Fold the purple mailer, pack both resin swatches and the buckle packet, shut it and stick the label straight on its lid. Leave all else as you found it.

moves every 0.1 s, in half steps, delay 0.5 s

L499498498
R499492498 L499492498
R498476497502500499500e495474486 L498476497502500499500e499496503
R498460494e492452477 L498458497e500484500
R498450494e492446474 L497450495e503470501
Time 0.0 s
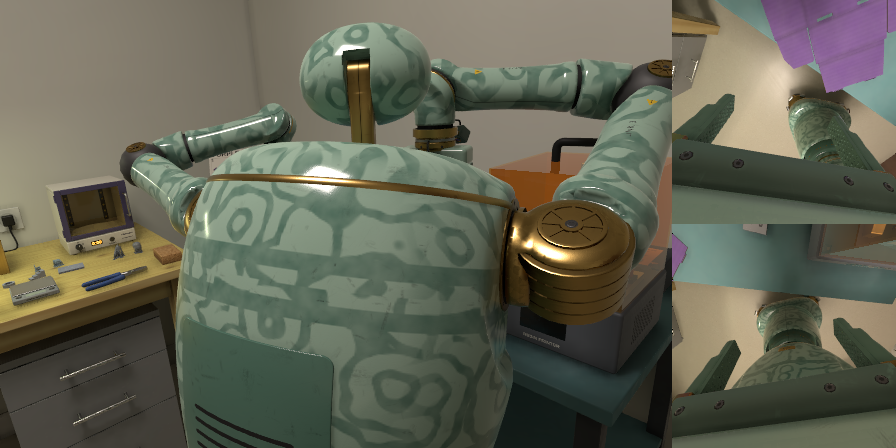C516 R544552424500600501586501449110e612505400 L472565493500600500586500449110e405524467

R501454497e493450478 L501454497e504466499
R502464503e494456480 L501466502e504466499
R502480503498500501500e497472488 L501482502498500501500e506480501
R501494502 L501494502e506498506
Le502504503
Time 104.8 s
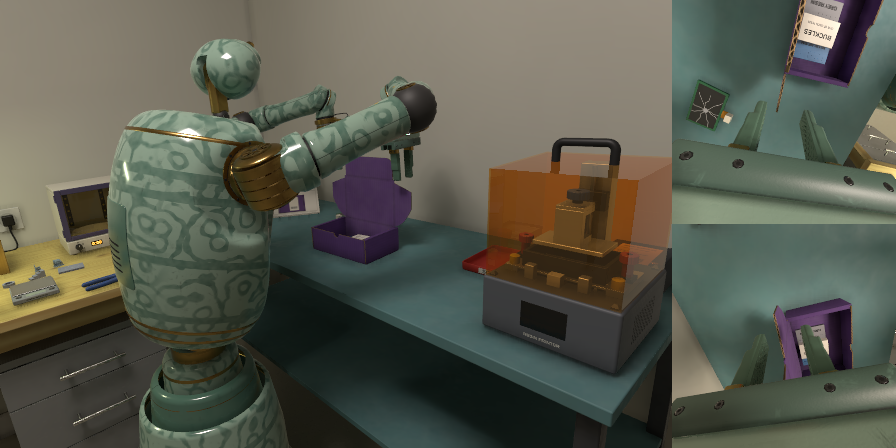C516 R547553536504600498427502432040e543505464 L500553583509599492427501432040e428515611

R498542501502500499500 L502544496502500499500
R497530499 L499530498
R497536499498500501480 L500520500500500500480
L504510502
R498538501495502503500 L504508502498498501500
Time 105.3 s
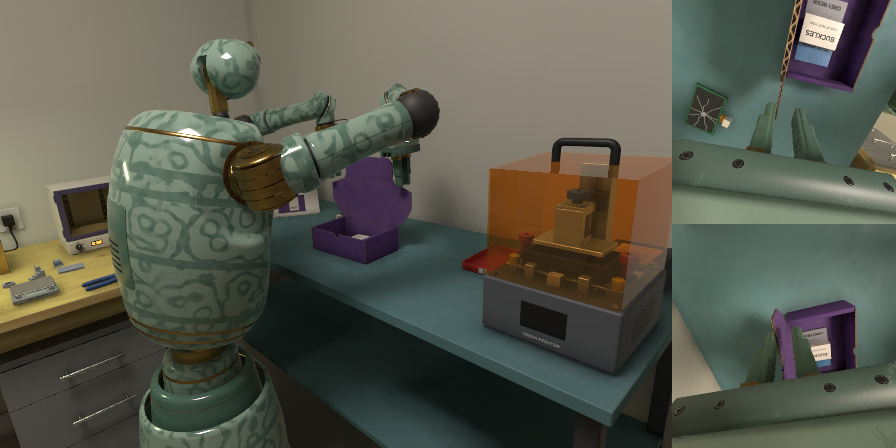C516 R546558536505600499427503432020e544508463 L501559582511599493427503432020e428517611

R496538498495514503500 L503508501498486501500
R494538494497532502500 L502508496498470501500
R490538492497552502500 L503508491497450499500
R489536491498570504500e508534497 L503506483496434501500
R486532490499580503500 L507504478496424501500
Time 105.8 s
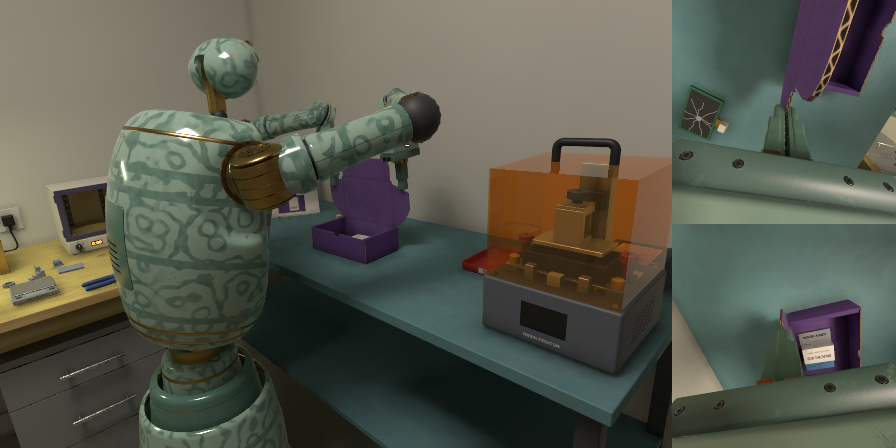C516 R546560535506600502426506433000e545510462 L501564581512599494427505432002e428521612

R483524492499582503500 L508500476496422501500
R479524497501582504500 L511502473493422500500
R482524502501582504500 L518504473492422498500
R483526507501582504500 L523504470492424498500
R483526511501580504500 L525502469492428498500
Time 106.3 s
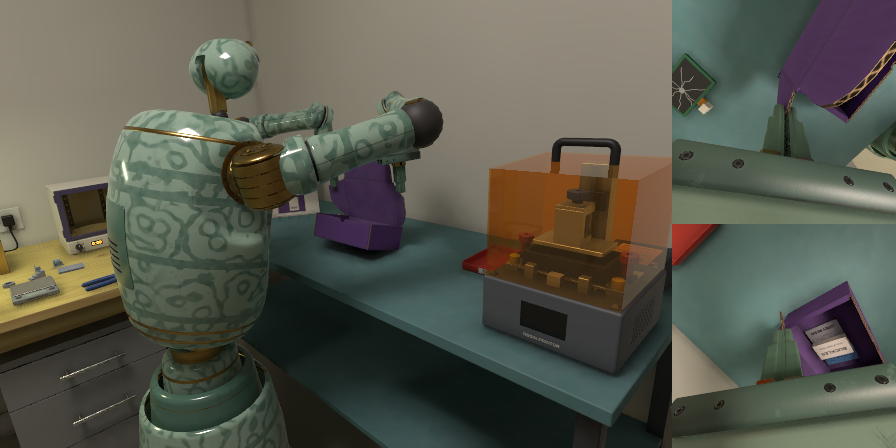C516 R544561534505600501405505470000e546513462 L501565580516599499460505409003e427519612

R484524516501574504500 L529504471492432498500
R491524518501568504500 L533506473492440496500
R496526515506558501500 L534508475496454491500
R501528512511546495500e505540497 L535508476500468486500
R499534503517528486500 L529516475512488478500
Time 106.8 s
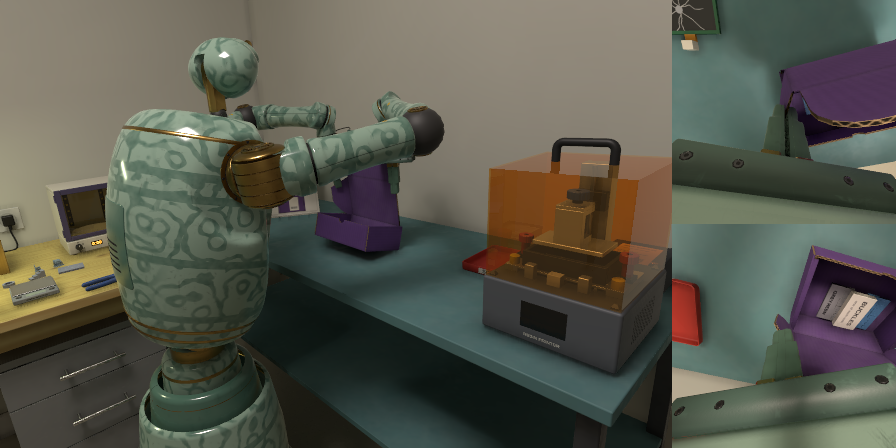C516 R540562534503600500410503544000e546517462 L503565575515598509531504405002e432509608

R498542494523512477500 L520524477519504470500
R498550489526502470500 L513532477523514465500
R498558489525498469500 L513534479524516464500
R508500509492500513510 L506496506491498511500
R511490517480500528505
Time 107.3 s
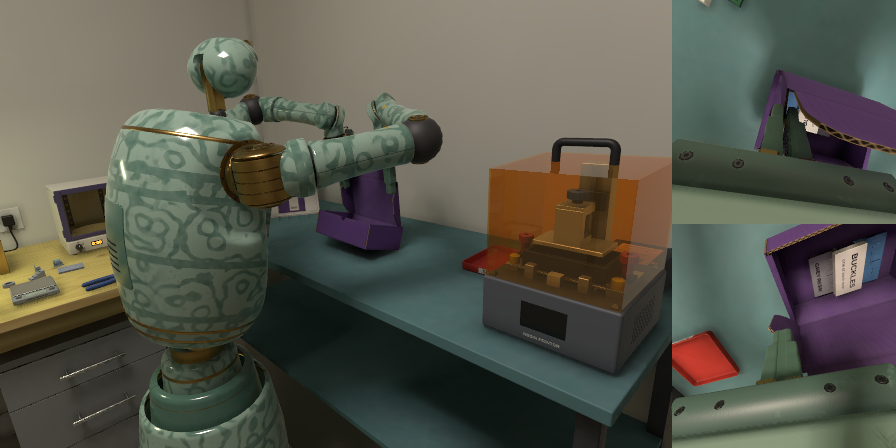C516 R538562536509599506447500584000e547522462 L509566571517597519572501430006e440502601

R506488515 L506488508487496513500
R492498496501498502500
R497496495
hold
hold
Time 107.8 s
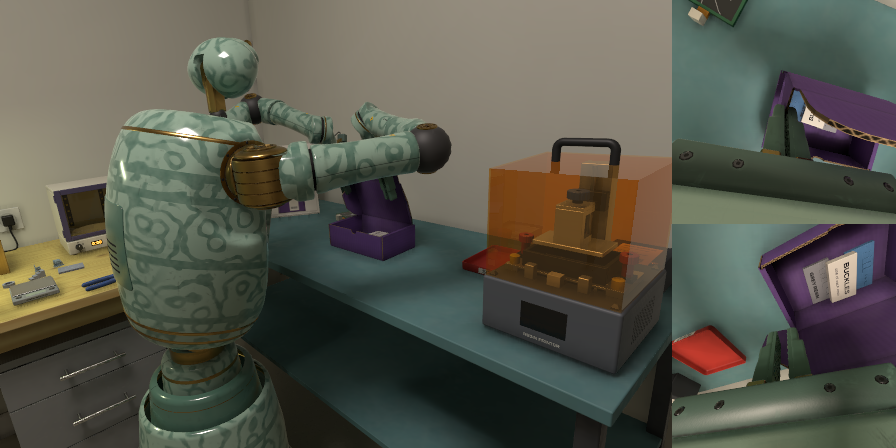C516 R539563534519597513449499586009e548525457 L510568570525593525571500430002e440502601

hold
R501490497499496498540
R506482498499488498500
R508476497495466496500
R511476498490444492500
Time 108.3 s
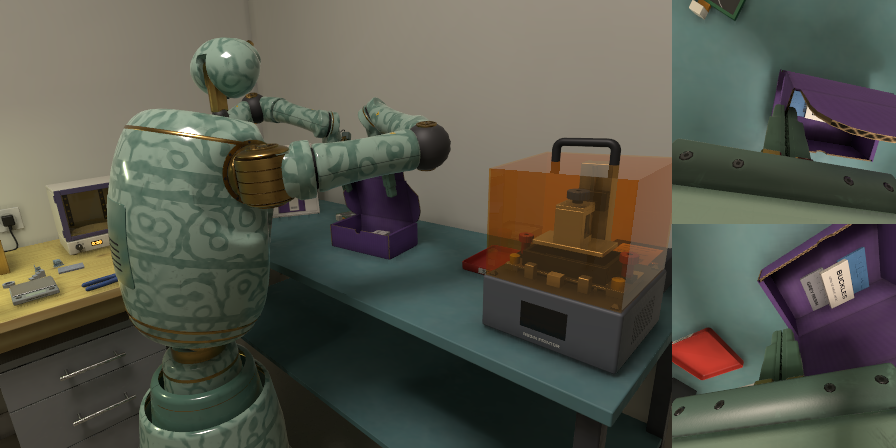C516 R539564535517598512448498585000e548523459 L510568571523594524571500430002e440501601

R516476499489430491500
R523480499489426491500
R528488498489424491500
R531494499488424489500
R530496501489428488500
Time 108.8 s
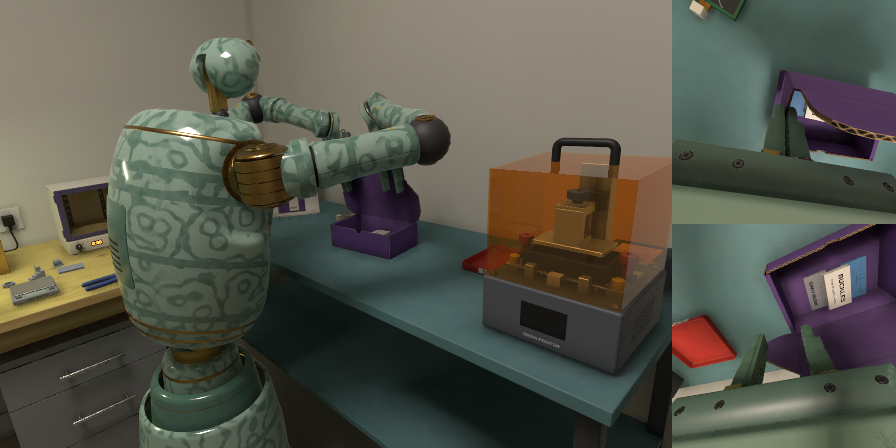C516 R540559534517598512429504571040e548519458 L510568570524594524571500430002e440501601

R527498501491432490500
R526500499492438491500
R522500500493448493500
R512500499495470496500
hold
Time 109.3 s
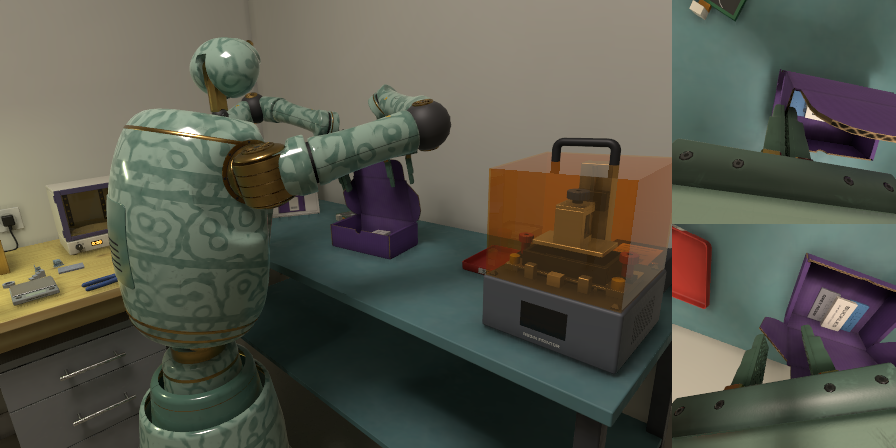C516 R547556535518597514403516516040e547513456 L510568571524594524571500430002e440501601

hold
R506518508500500500494e503520508
R514536517
R514544517
R508538512500500500484
